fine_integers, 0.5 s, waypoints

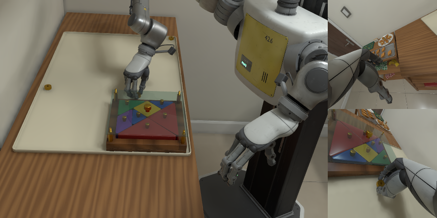R 462 -221 34, 0 0 -100, 89 46 0, 18, tips 16 34 134, 26 68 135, 6 67 135, -11 45 62. L 472 423 234, 0 0 -100, -100 0 0, 104, tips 9 10 133, 25 -112 135, 6 -113 135, -11 -113 131. Base. Camera 943 894 810, -39 -72 -57, -90 43 6
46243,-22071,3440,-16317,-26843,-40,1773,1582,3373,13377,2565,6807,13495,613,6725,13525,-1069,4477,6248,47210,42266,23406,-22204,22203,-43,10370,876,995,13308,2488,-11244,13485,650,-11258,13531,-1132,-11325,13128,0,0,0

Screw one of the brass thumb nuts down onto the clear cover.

46237,-22039,3497,-16302,-26846,-39,281,1578,4851,12983,2443,6061,13266,612,6121,13210,-1070,4640,6057,47221,42269,23398,-22199,22201,-38,10370,876,995,13308,2488,-11244,13485,650,-11258,13531,-1132,-11325,13128,-6,-5,2
